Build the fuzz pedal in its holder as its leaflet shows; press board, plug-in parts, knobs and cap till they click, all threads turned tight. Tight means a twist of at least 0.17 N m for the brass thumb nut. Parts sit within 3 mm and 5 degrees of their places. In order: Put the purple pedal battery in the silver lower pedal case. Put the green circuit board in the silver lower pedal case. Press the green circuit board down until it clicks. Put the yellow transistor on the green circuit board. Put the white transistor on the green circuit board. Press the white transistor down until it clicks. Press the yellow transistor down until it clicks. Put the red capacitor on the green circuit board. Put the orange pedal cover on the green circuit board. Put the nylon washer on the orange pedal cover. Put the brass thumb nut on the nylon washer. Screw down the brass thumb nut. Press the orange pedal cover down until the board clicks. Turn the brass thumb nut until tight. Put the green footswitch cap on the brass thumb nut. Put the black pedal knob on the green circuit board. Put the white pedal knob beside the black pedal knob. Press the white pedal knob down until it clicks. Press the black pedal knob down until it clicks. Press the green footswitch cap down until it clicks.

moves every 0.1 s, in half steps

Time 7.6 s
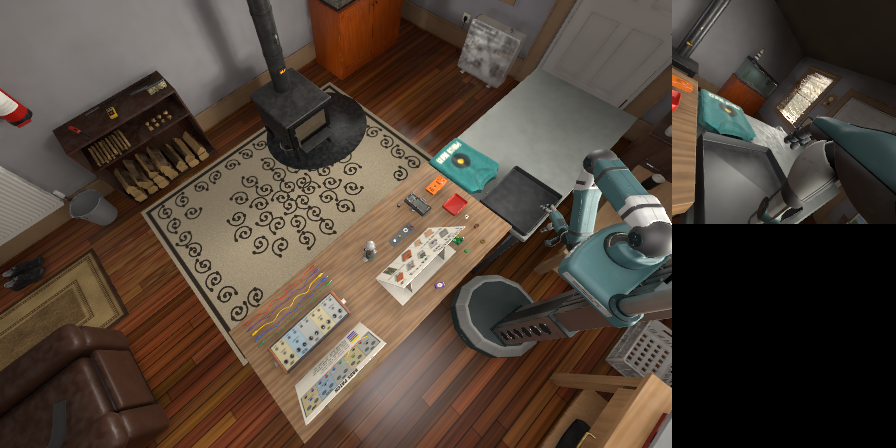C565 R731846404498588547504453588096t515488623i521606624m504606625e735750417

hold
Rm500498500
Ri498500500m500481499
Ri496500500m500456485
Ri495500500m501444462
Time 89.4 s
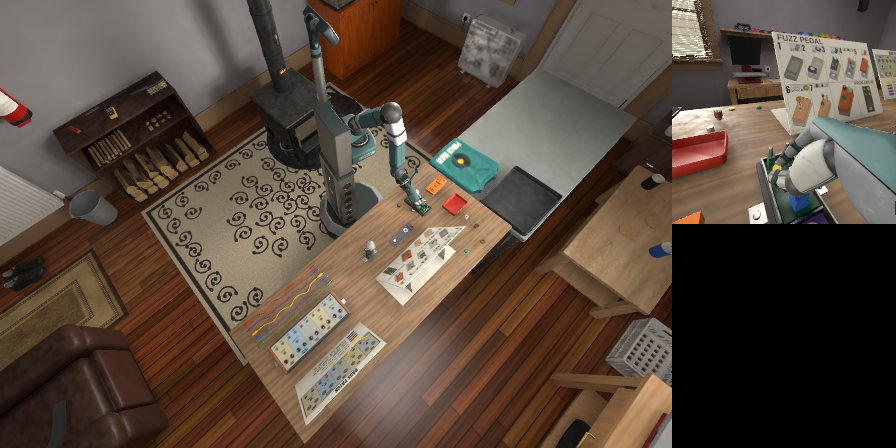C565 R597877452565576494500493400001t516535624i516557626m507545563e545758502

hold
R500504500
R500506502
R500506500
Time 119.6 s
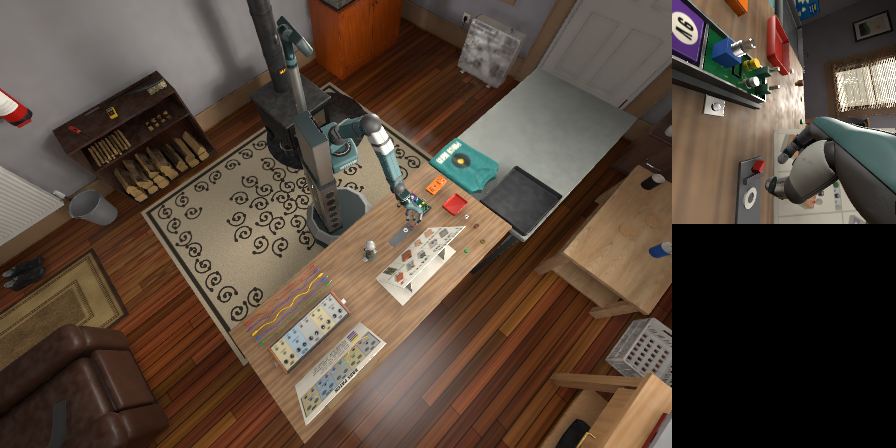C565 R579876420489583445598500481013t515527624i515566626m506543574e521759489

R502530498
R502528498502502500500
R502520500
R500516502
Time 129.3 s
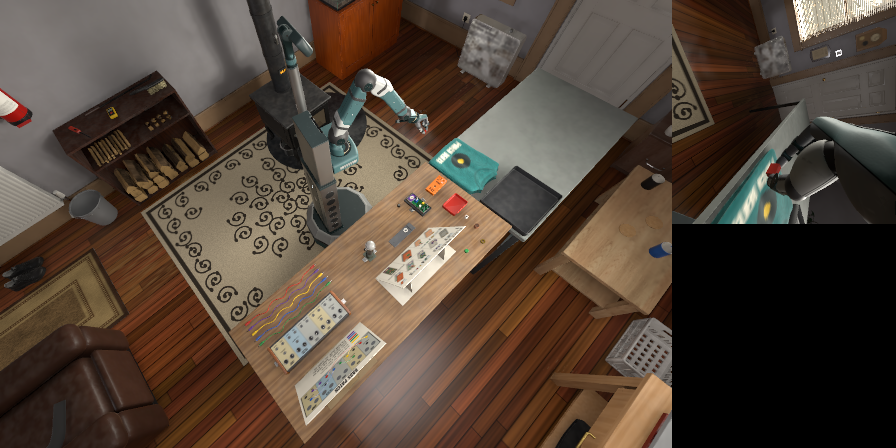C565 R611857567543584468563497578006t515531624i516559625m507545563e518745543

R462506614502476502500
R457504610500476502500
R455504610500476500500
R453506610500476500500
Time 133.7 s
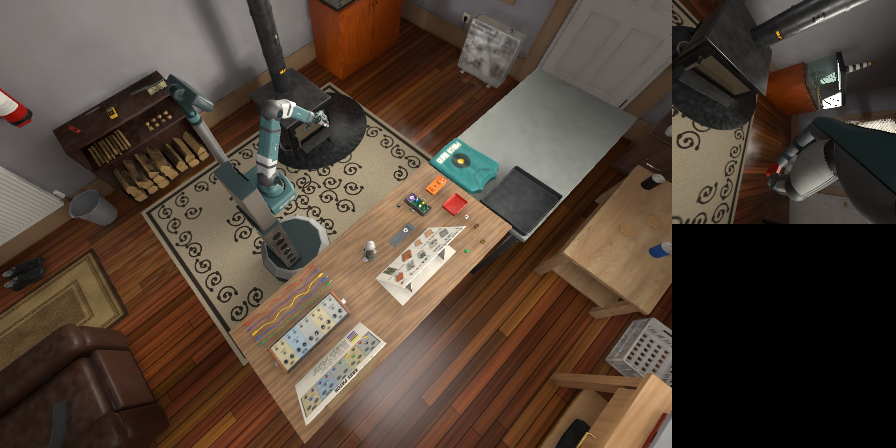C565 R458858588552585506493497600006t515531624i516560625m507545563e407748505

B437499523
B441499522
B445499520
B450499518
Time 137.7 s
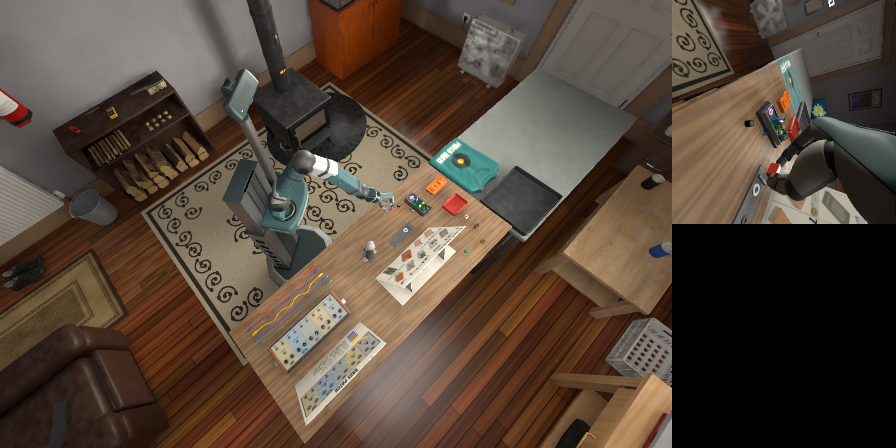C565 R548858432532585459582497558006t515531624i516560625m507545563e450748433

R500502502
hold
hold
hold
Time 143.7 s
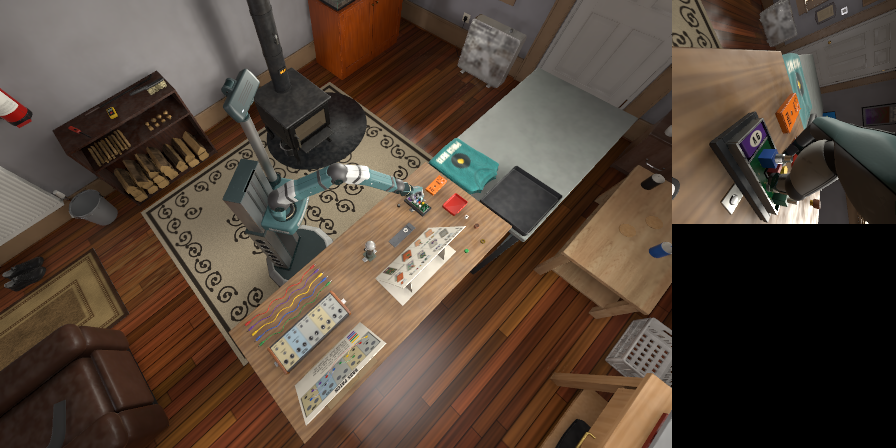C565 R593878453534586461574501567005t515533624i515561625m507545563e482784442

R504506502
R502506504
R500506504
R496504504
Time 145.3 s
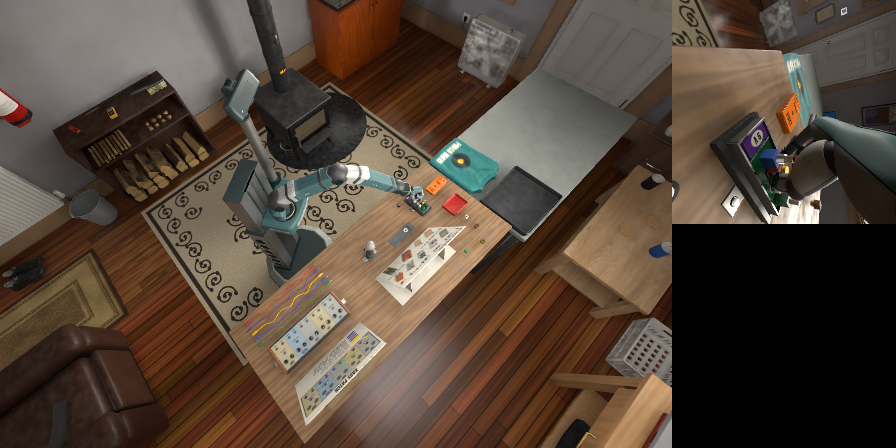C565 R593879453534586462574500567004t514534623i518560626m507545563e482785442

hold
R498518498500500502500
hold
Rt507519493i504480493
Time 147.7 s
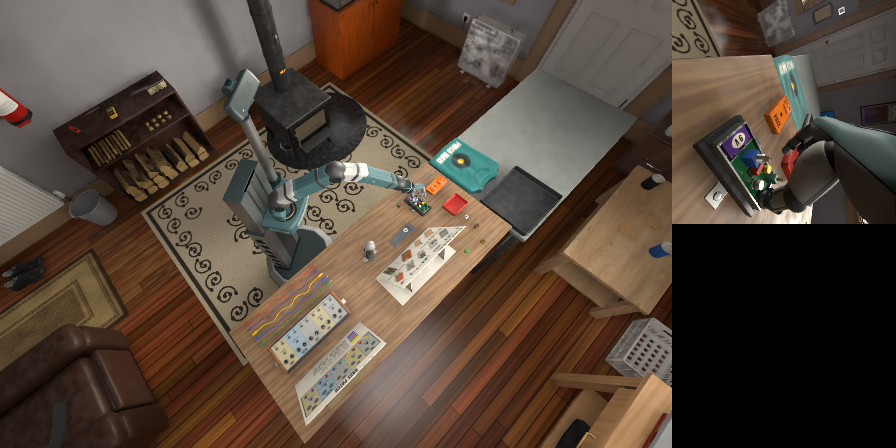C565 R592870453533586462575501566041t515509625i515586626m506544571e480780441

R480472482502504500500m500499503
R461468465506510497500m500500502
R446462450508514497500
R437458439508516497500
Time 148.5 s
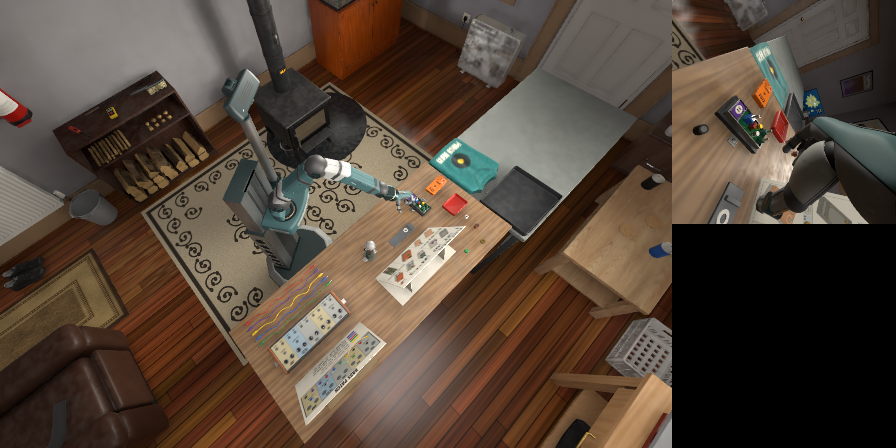C565 R568853431528589465587491548046t515505625i515588626m506544574e461756433

R428474428508520501500
R428474428508522499500
R427478426508522497500
R425480426508524497500
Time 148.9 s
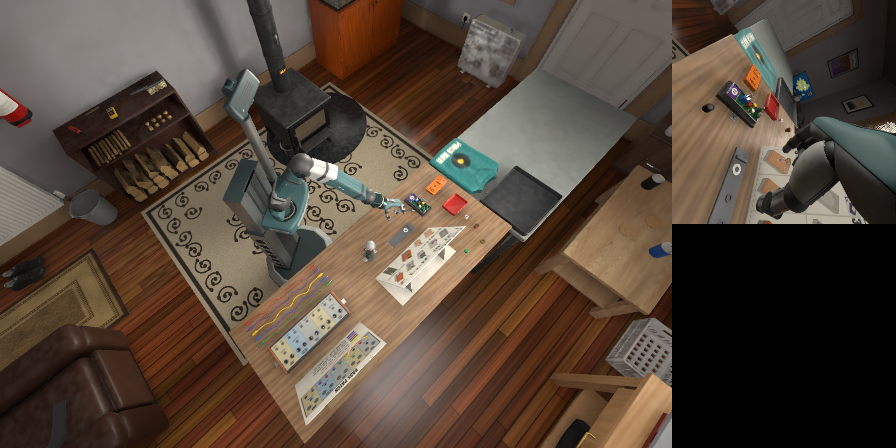C565 R552848416525591466594487533046t515505625i515588626m506544574e448747428

R425484426510524495500
R425490426508524495500
R430496432508524495500
R441498439506522496500
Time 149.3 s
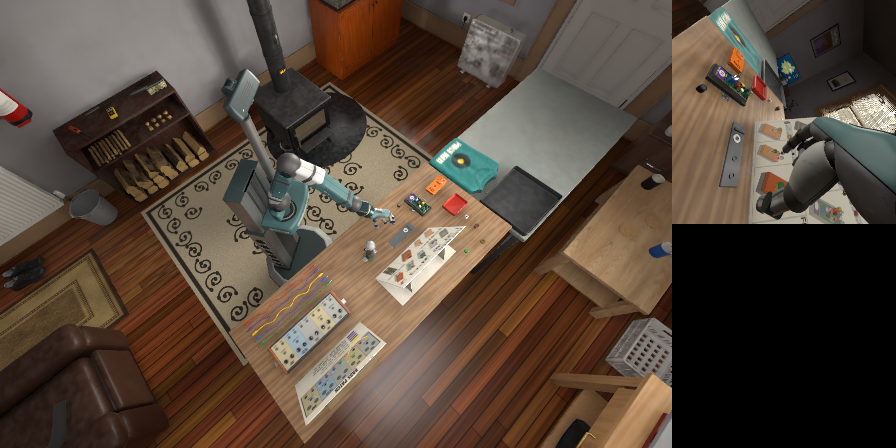C565 R537845403523592468597481514046t515505625i515588626m506544574e436742425

R465500461
R487502483500504500500
hold
hold
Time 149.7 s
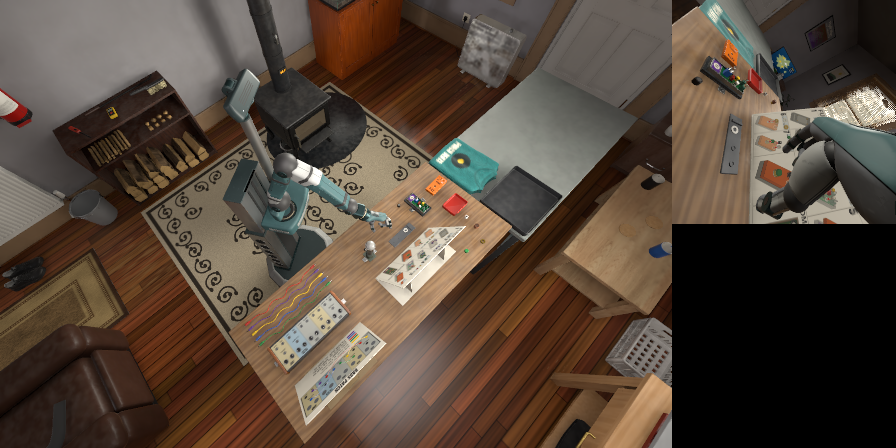C565 R534845399522592468597480511046t515505625i515588626m506544574e433741425

R500502498
hold
hold
R502502498
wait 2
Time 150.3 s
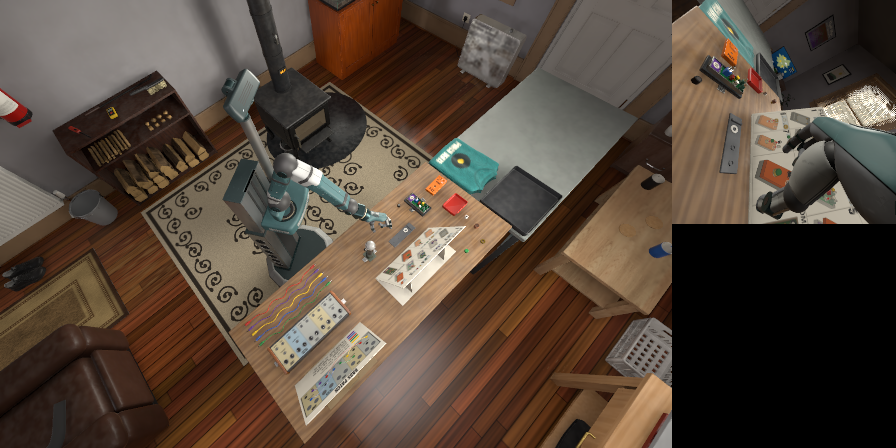C565 R534845399522592468597480511046t515505625i515588626m506544574e433741425

hold
B499500503
B496500512
B492500525
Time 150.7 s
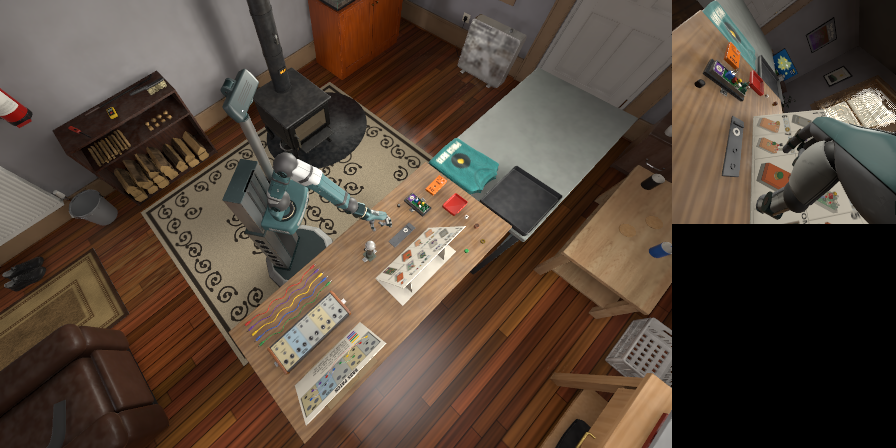C565 R534845402523592468597480513046t515505625i515588626m506544574e433741425

R498502502 B487500539
R498502502 B483499550
B480499559
B478499566
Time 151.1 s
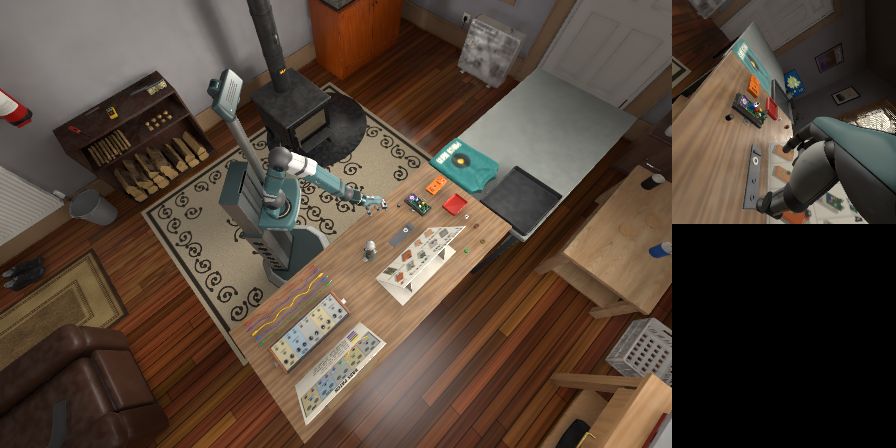C565 R530845427528592472594480528046t515505625i515588626m506544574e427741433

R500502500 B476498572
R500502502 B475498575
B475498574
R500502500 B476498572
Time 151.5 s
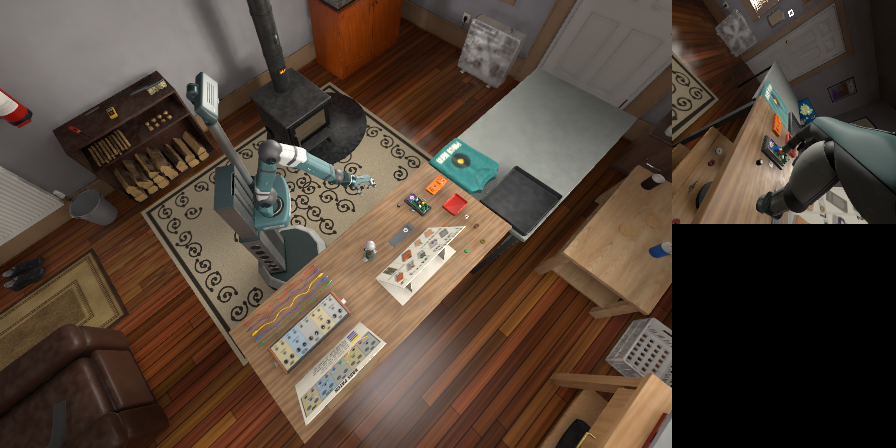C565 R517845460533592479585480549046t515505625i515588626m506544574e416741442

B477498568
R500502500 B479499560
B482499551
B486499542
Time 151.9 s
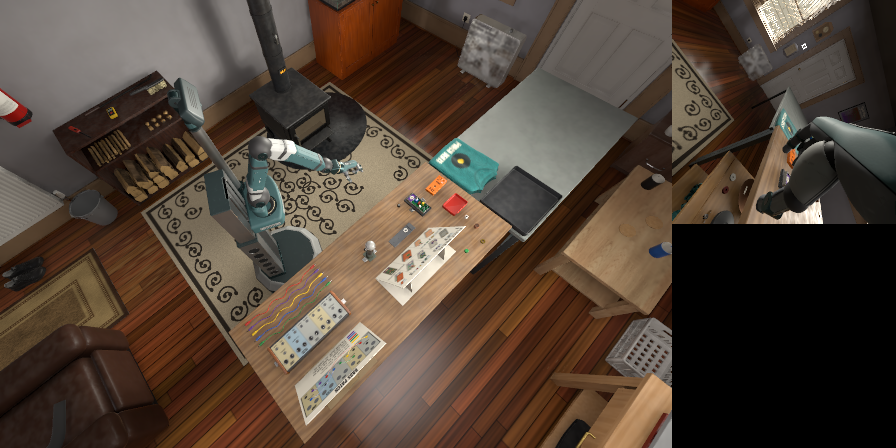C565 R502845483536592485575480563046t515505625i515588626m506544574e405741448

R502504500 B490499531
B495500517
R502502498 B500500507
B507500507
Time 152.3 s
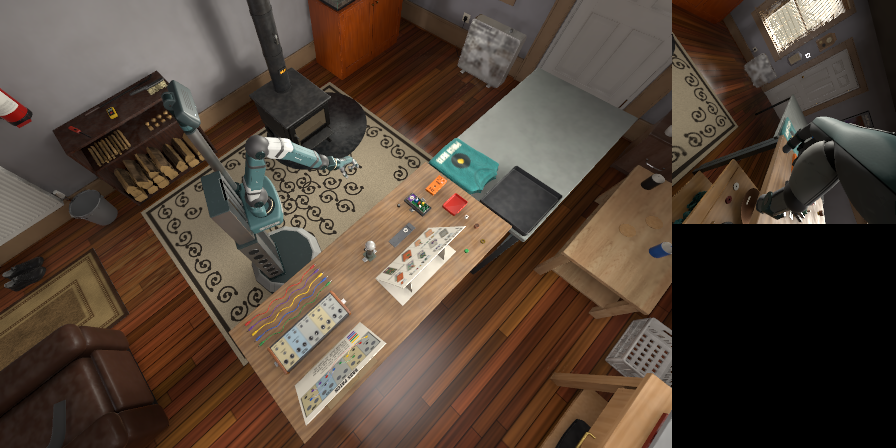C565 R499845488537592487572480566046t515505625i515588626m506544574e402741450

B515500515
B524500525
B532501534
R502504502 B539501543
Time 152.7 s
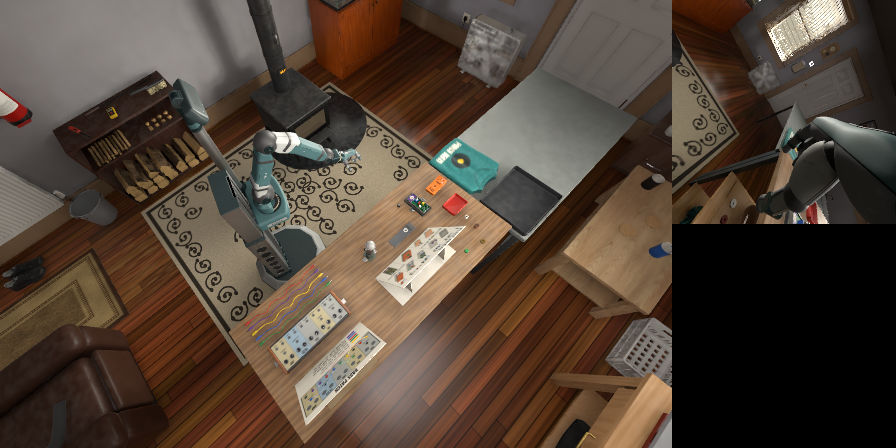C565 R504845504538592490567480572046t515505625i515588626m506544574e410741456

B545502549
B552502555
R500504502 B557503559
B562504565
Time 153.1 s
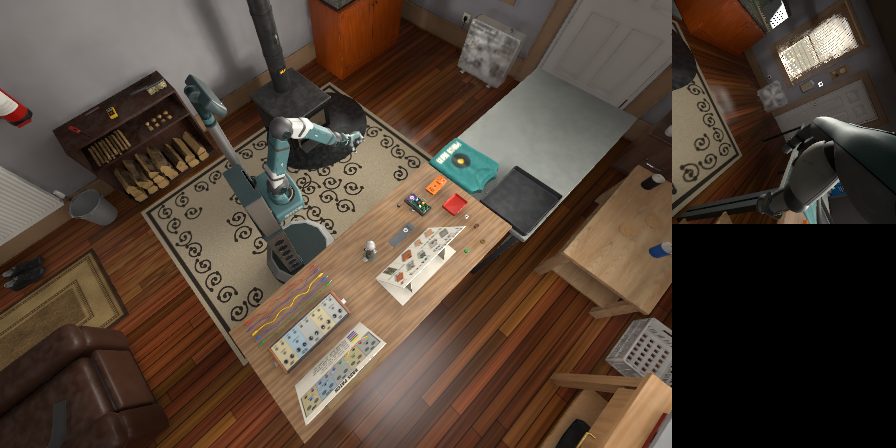C565 R512845537539592497554480582046t515505625i515588626m506544574e425741473

B566504568
B569504570
B570505572
B570505574
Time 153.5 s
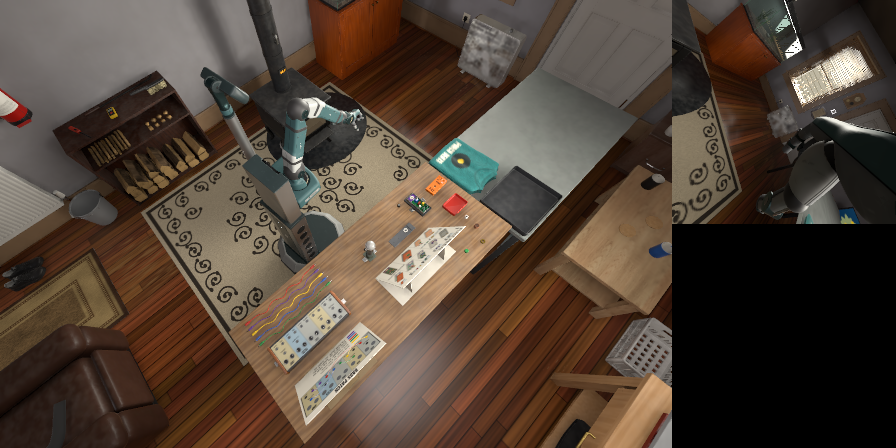C565 R513845580539592505535480592046t515505625i515588626m506544574e442741499

B570505571
B569505570
B567505568
B564504564
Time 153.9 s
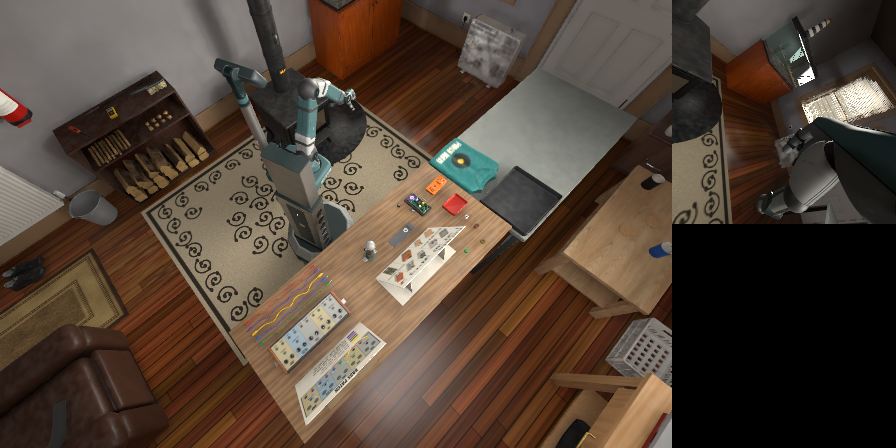C565 R504845623537592513515480597046t515505625i515588626m506544574e453741529

B559504558
B554503554
B548503548
B542502542
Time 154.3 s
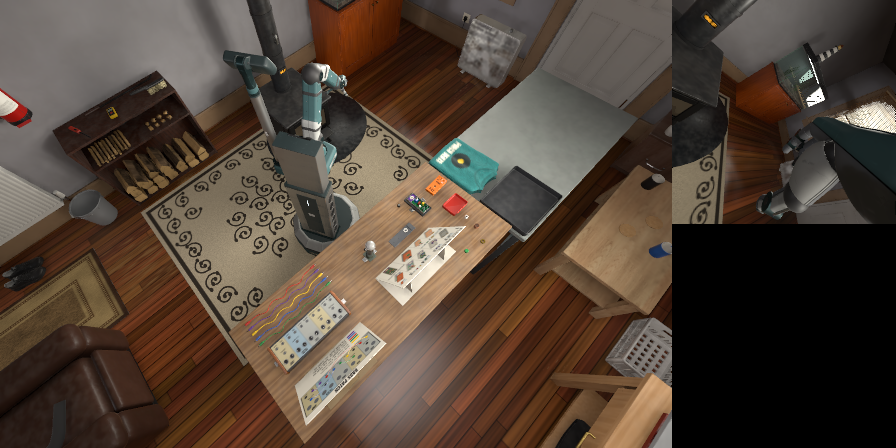C565 R492845653534592519499480598046t515505625i515588626m506544574e456741553

R500500498 B535502534
B527502526
B518501517
R502502498 B510501508
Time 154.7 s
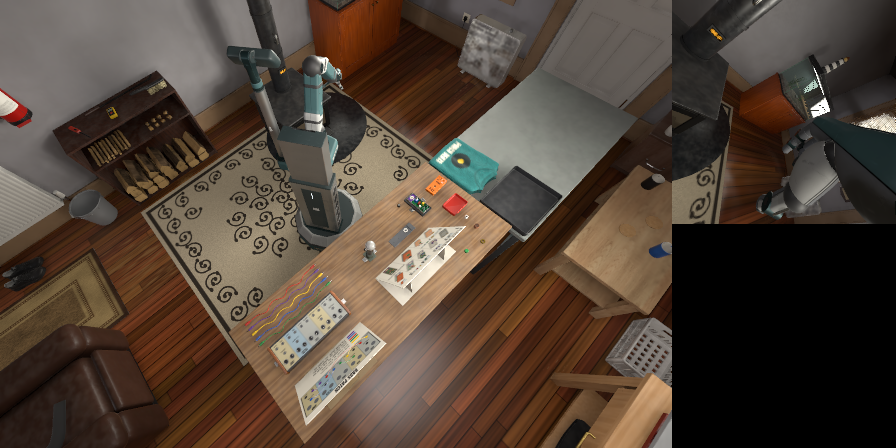C565 R486845667533592521492480598046t515505625i515588626m506544574e457741566

B504501502
B505501496
B510501489
B517501480
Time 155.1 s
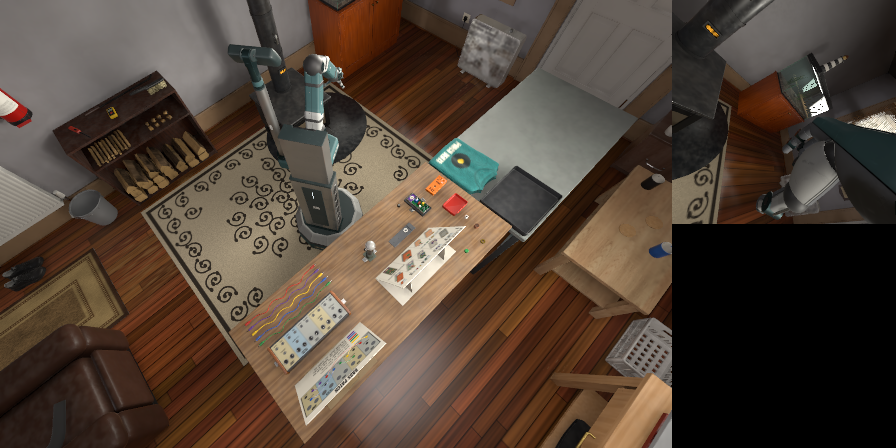C565 R489845669534592521494480598046t515505625i515588626m506544574e458741569

B524500470
R502502500 B530500461
B536499454
B541498446
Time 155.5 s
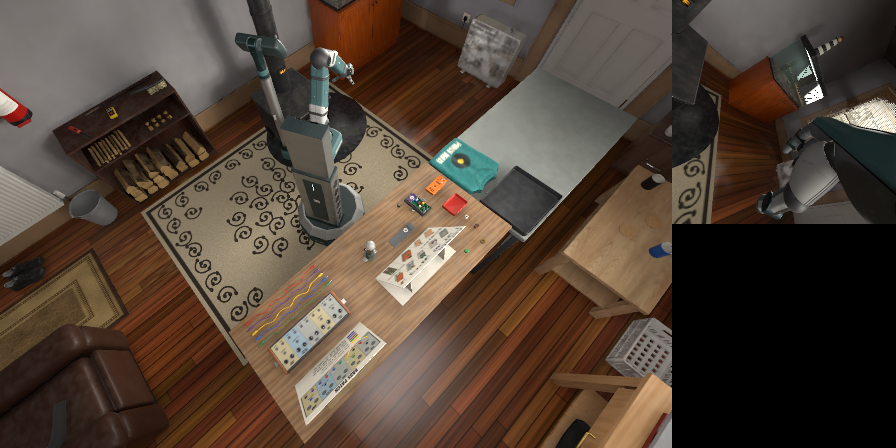C565 R509845676536592517504480598046t515505625i515588626m506544574e466741579

B546498440
B551497436
R502502500 B555496430
B559496426
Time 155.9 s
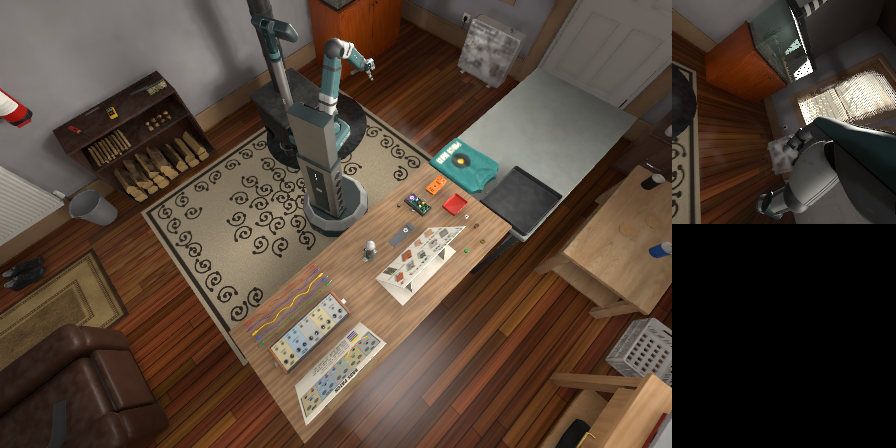C565 R544845683538592510523480595046t515505625i515588626m506544574e483741595

B563495424
B566494420
R504504500 B568494418
B570494419
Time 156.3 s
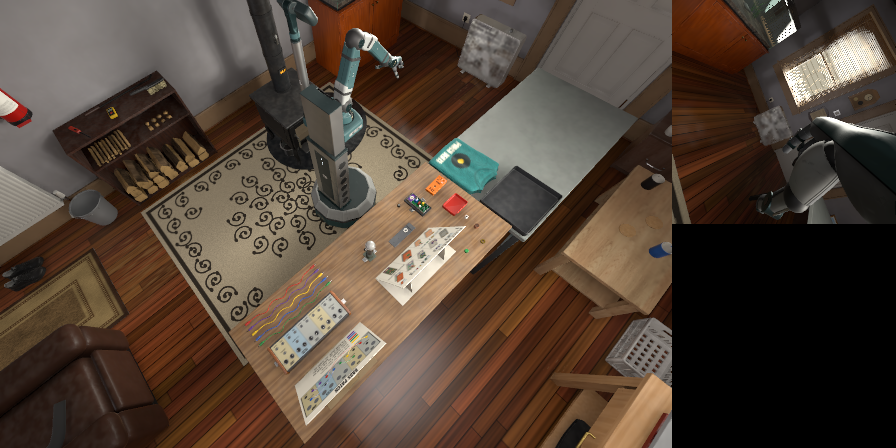C565 R590845682539592500545480587046t515505625i515588626m506544574e509741610

B571493418
B573493416
R502504500500500502500 B573493418
B572494419
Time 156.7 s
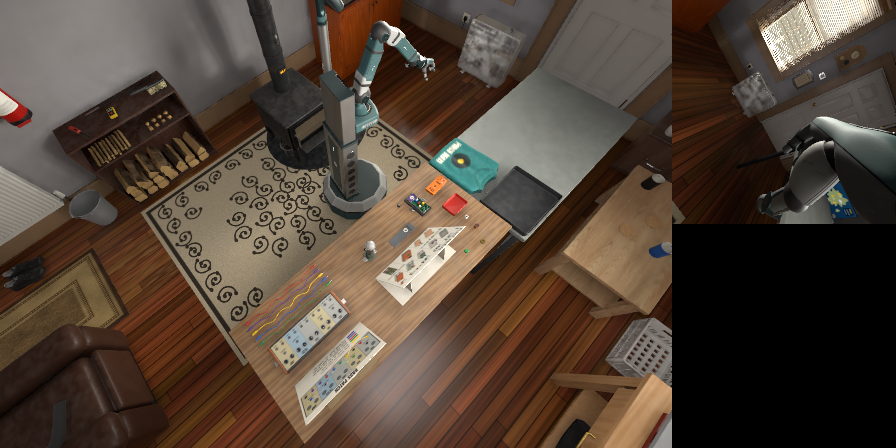C565 R637845668538592490566481573046t515505625i515588626m506544574e541741620

B571494420
B570494421
B568494423
B565494427
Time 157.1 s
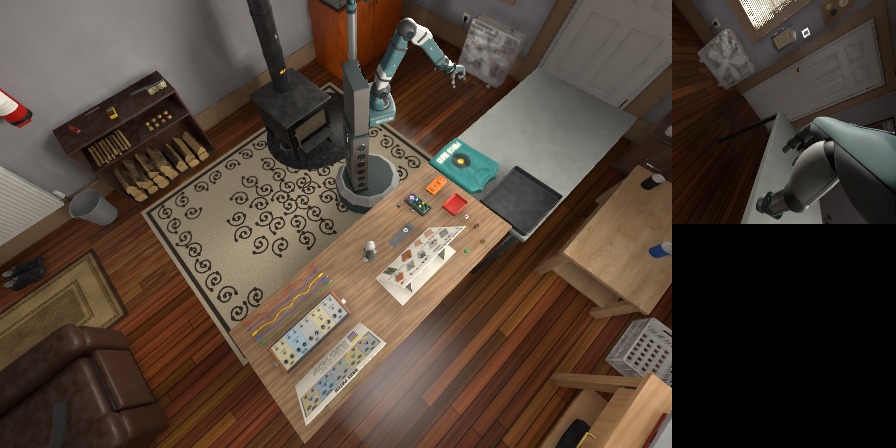C565 R678845645534592481582481554046t515505625i515588626m506544574e573741622

B562495431
R498500498 B558495436
B554496439
B550496445
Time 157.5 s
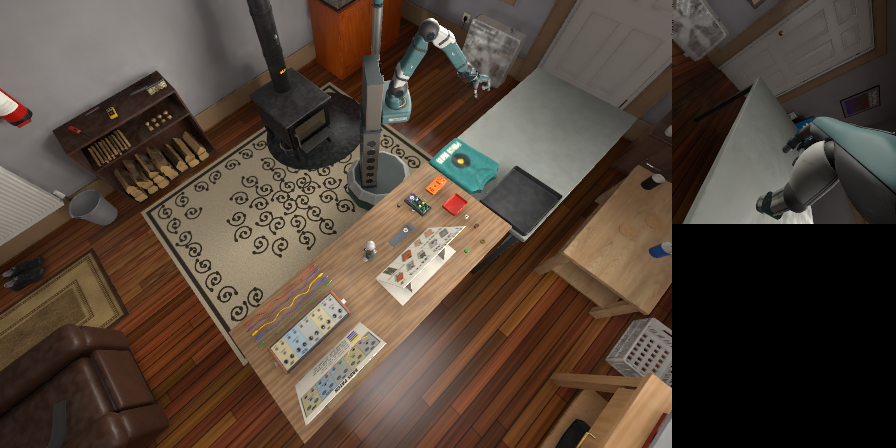C565 R707845619530592475591481537046t515505625i515588626m506544574e600741617

B546497450
R500502500 B540497457
B534498464
B529498471
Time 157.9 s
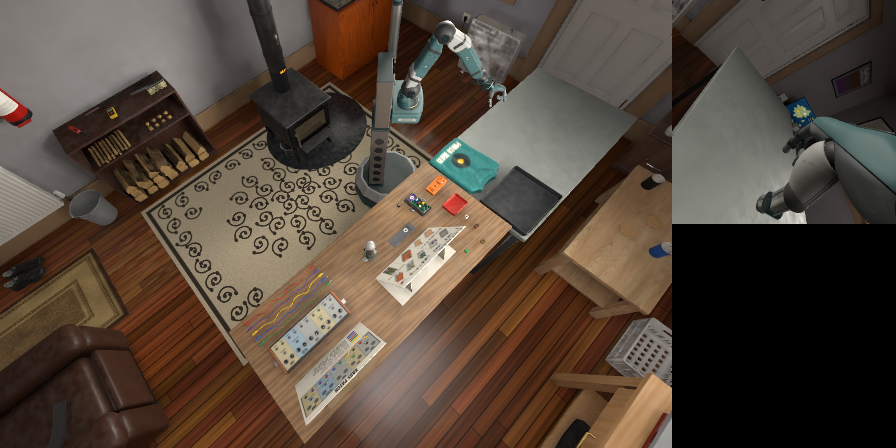C565 R723845598526592471595481524046t515505625i515588626m506544574e618741610

B523498478
B516499486
R498500502 B510499493
B504499497
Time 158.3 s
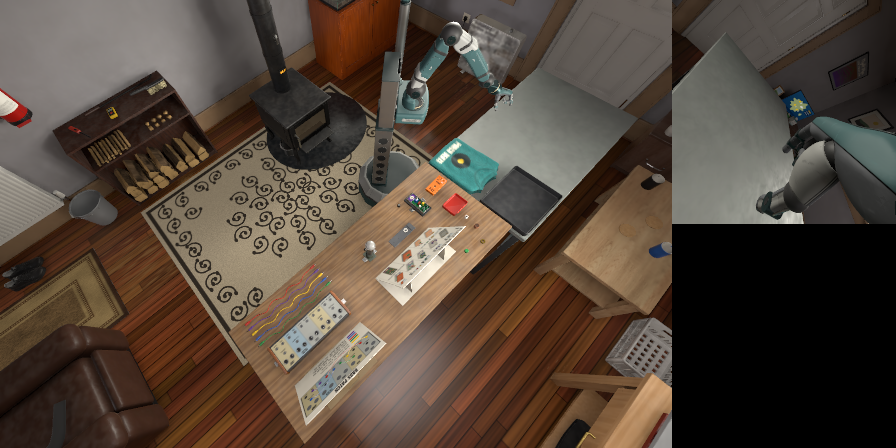C565 R728845591525592470596481520046t515505625i515588626m506544574e625741607

hold
hold
hold
hold
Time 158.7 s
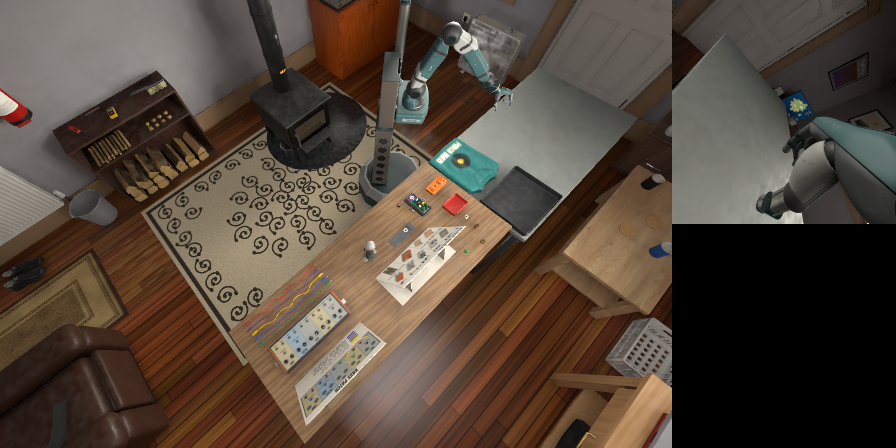C565 R728845591525592470596481520046t515505625i515588626m506544574e625741607

hold
hold
hold
hold
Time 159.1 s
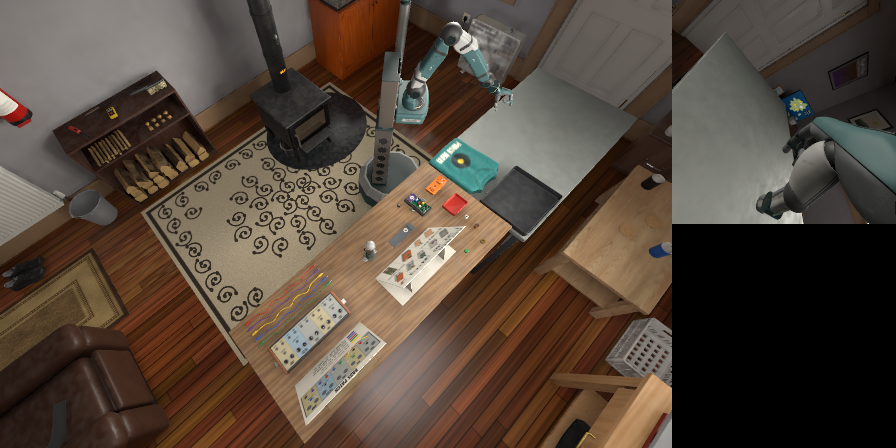C565 R728845591525592470596481520046t515505625i515588626m506544574e625741607

R489504471498506500500 B500500500
R479506438498512502500
R471508416498516504500
R466510407496518504500
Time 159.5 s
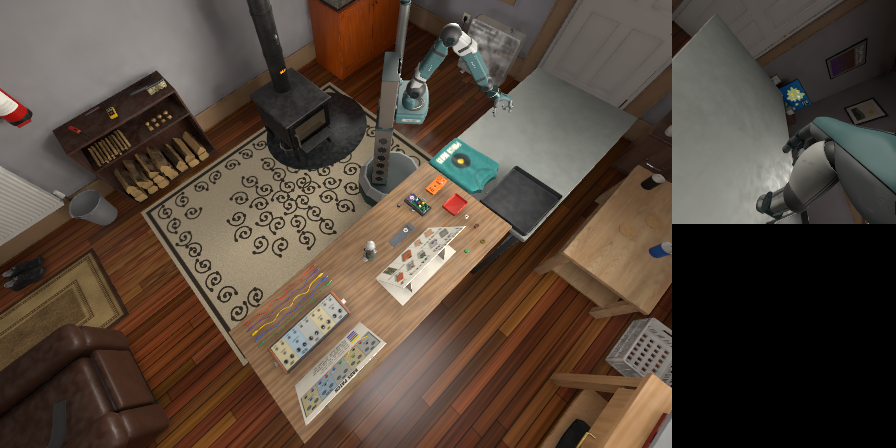C565 R724846577520592467598483511046t515505625i515588626m506544574e624740605

R463510401496520504500
R461510397496520504500
R459512397496520504500
R455514399496520504500
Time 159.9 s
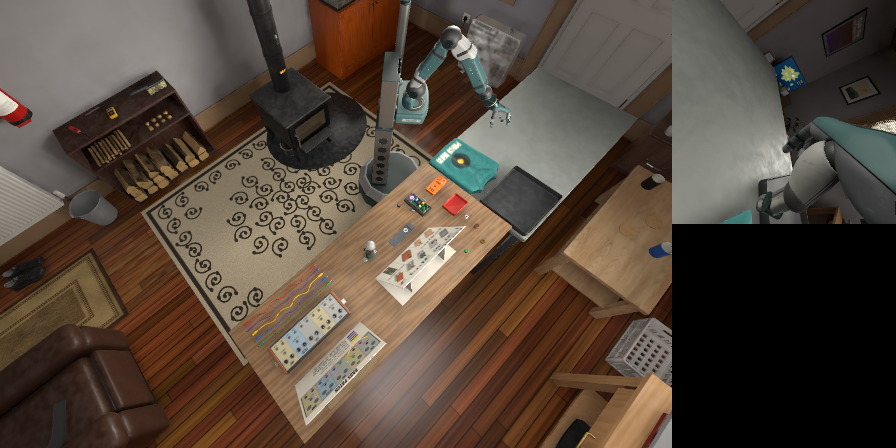C565 R715848557512592463599485497046t515505625i515588626m506544574e624741600

R448516404496520504500
R440520409496520504500
R436522409498520504500
R434522411498520504500
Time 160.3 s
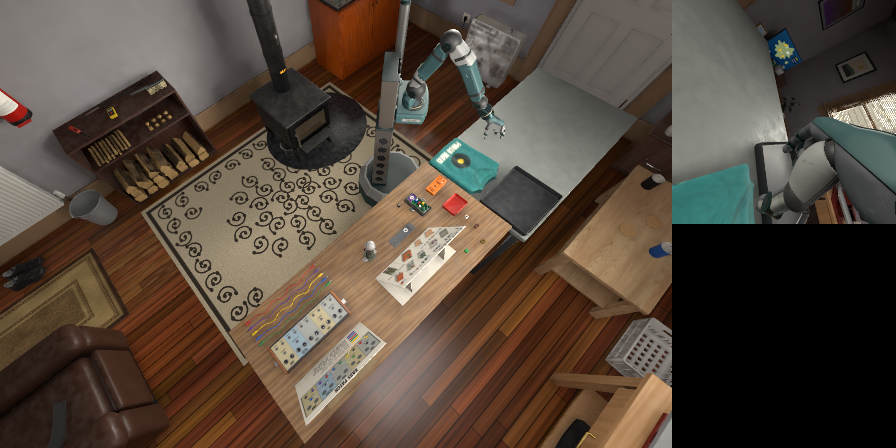C565 R703852538504592460598488482046t515505625i515588626m506544574e623742595

R432522413496520504500
R430524414496520504500
R427524418498520504500
R423522422498520504500
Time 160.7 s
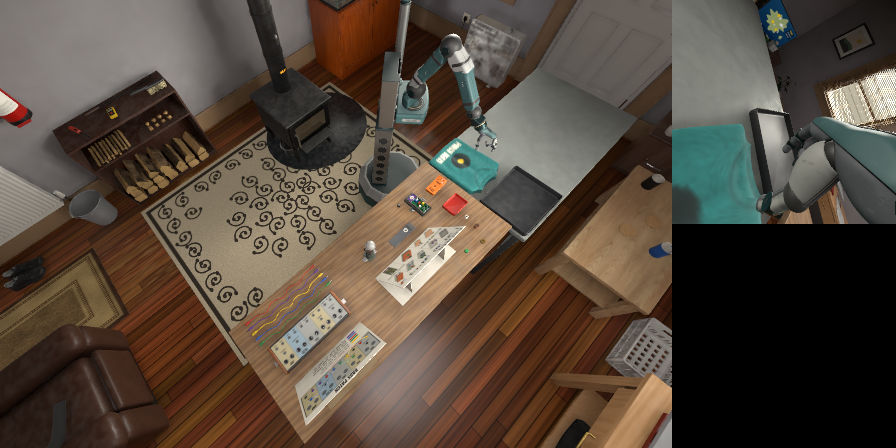C565 R689856521495591459594490468046t515505625i515588626m506544574e622743588

R416522429496520504500
R412524435496520504500
R410524437498520504500
R410524437498520504500
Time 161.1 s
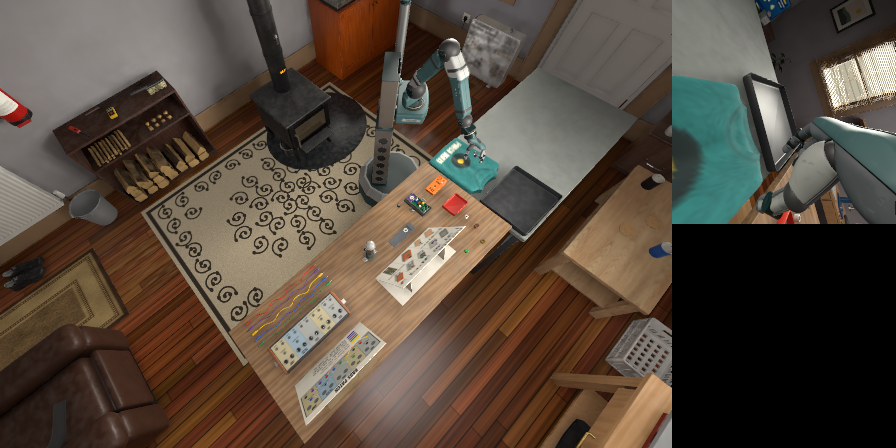C565 R671861507487590459589492455046t515505625i515588626m506544574e620744582

R407524440499520506500
R405526444499520506500
R404530454498518504500
R402532460499518506500
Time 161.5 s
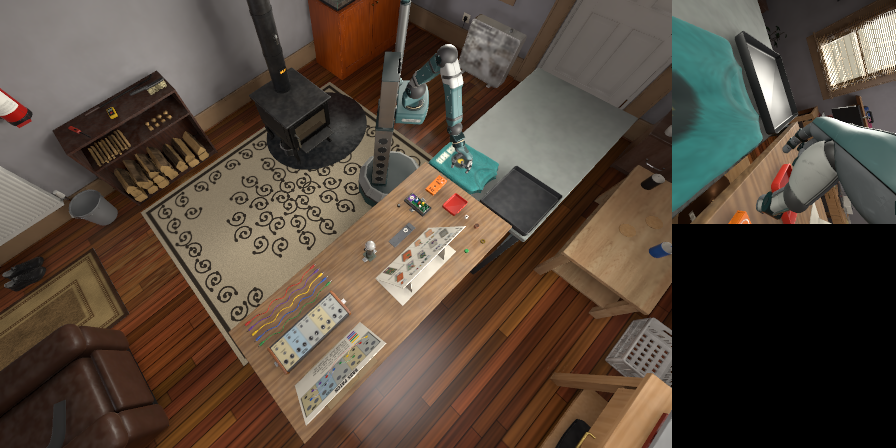C565 R651866497478590461582495443046t515505625i515588626m506544574e616746575

R401534464501520506500
R401536466503520506500
R403534468501518506500
R407532472500518504500
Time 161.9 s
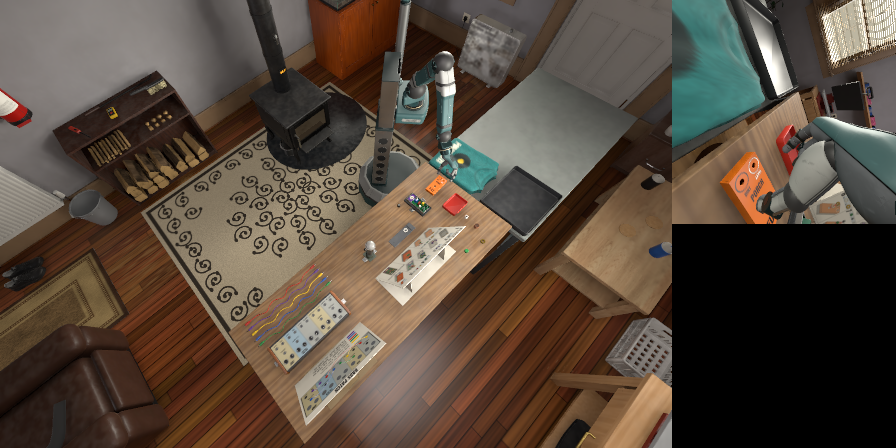C565 R631873490470589466573498432046t515505625i515588626m506544574e611749568

R422526477500516504500
R438520481500510504500
R465514489500506504500
R486506495
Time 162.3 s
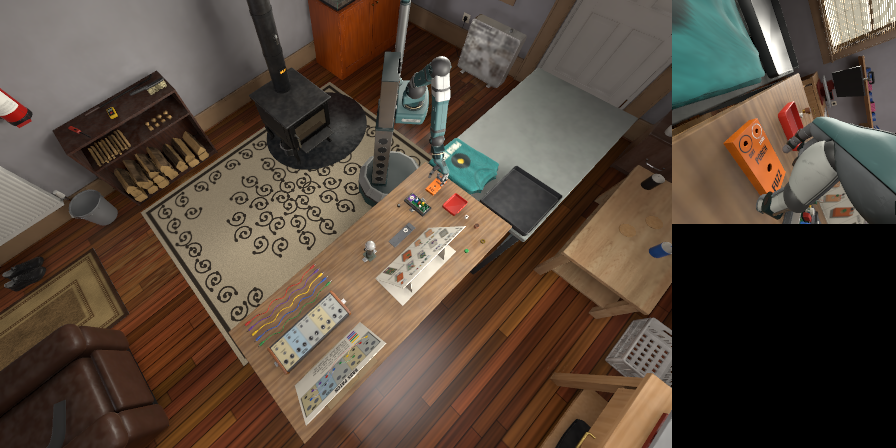C565 R621876487466589468568500427046t515505625i515588626m506544574e608752563

hold
R498502500500500500500
hold
R500502500
R502506498
R505512494500498500500
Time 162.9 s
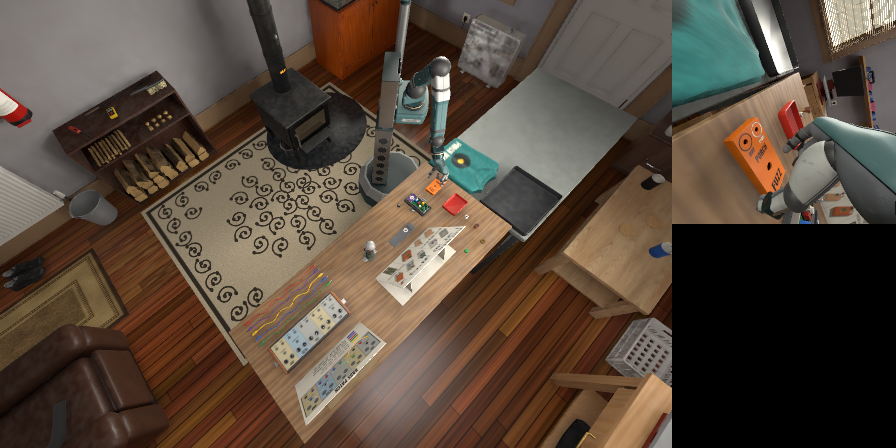C565 R620877486466589468568500427046t515505625i515588626m506544574e608752562

R509518489
R511520489498496502500
R509520491
R504522496
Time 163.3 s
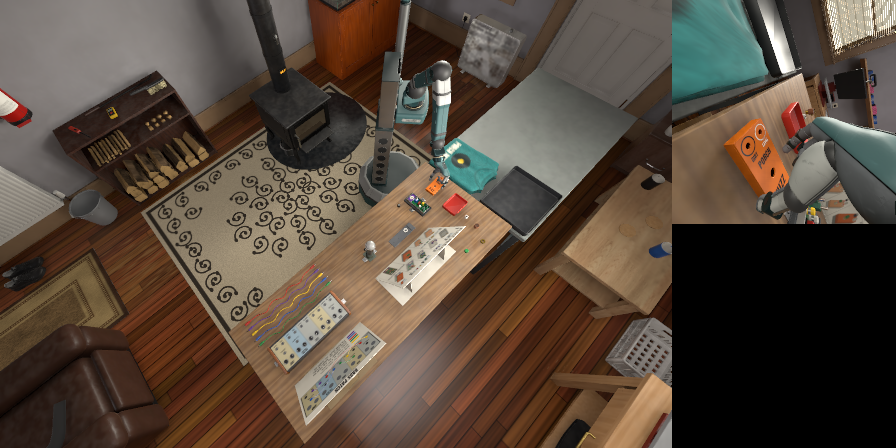C565 R622880484466588467570500429046t515505625i515588626m506544574e609755559

R502522500
R500522500
R500518500
hold
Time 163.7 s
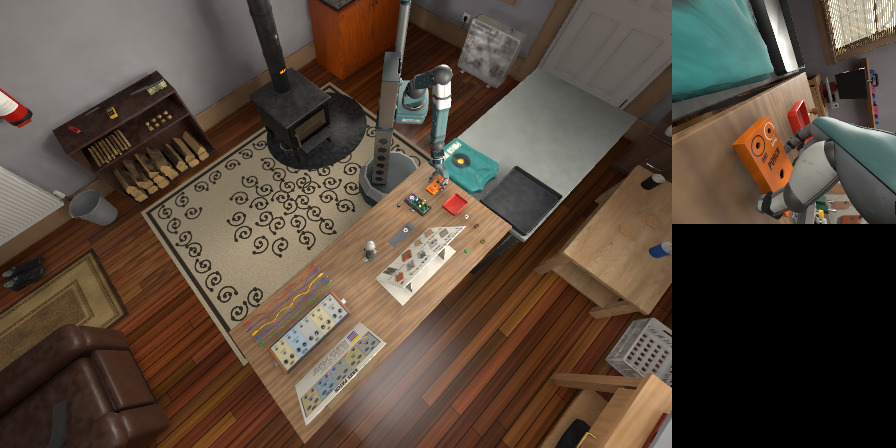C565 R622884484466588467570500429046t515505625i515588626m506544574e610757556

hold
hold
R502502500t500504500i500496500
hold
R502502500
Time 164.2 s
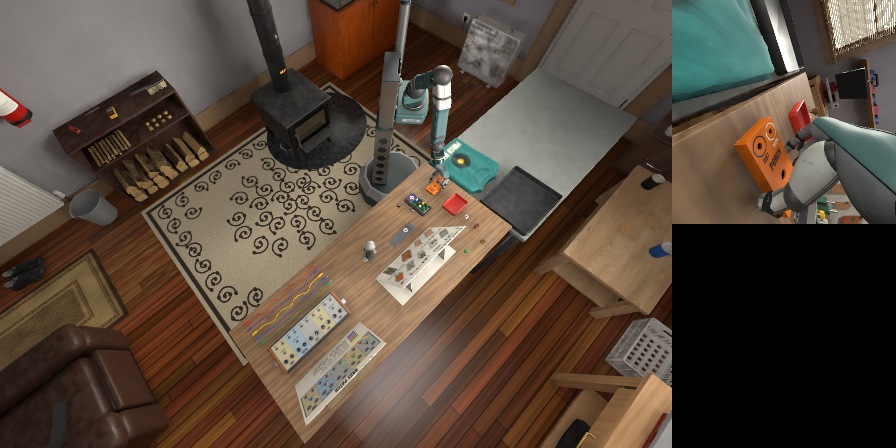C565 R622885484466588467570500429042t515508625i515586626m506544574e610758556

Rt500503500i500496500
Rt500503500i500496500
Ri500496500
Rt500503500i500496500
Rt500503500i500501500
Rt500502500i500497500
Rt500505499i500494499m500500497
hold
Rt501506499i501493499m500500497
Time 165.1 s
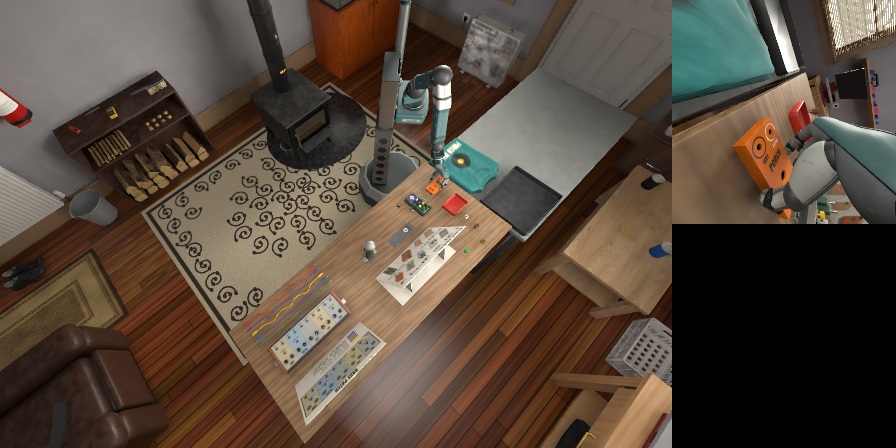C565 R623885484466588467570500429036t515511624i515580625m506544572e610758556

Rt501508500i501493500m500500497
Rm500500497
Ri500493500m500500497
R500502500500502498500
R500500498507510491500m500500497
